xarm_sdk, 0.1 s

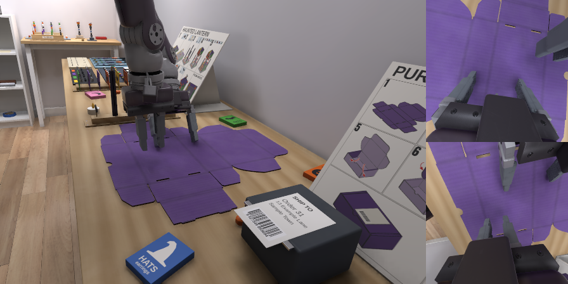R 413 -22 57, 6 0 -100, 100 1 6, 27. L 496 54 20, 1 -53 -85, -100 -1 0, 89. Base. Camera 267 -589 318, 42 81 -40, 90 -44 6
right.set_servo_cartesian([413.2, -21.5, 56.6, 176.7, 0.0, 90.3])
right.set_gripper_position(244)
left.set_servo_cartesian([496.5, 53.8, 20.1, 180.0, -32.3, -89.3])
left.set_gripper_position(808)
base.move(0.0, 0.0, 0.0)

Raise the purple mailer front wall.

right.set_servo_cartesian([426.4, -21.3, 45.3, 176.9, 0.0, 90.3])
right.set_gripper_position(199)
left.set_servo_cartesian([494.1, 52.5, 6.0, 179.5, -31.8, -89.5])
left.set_gripper_position(814)
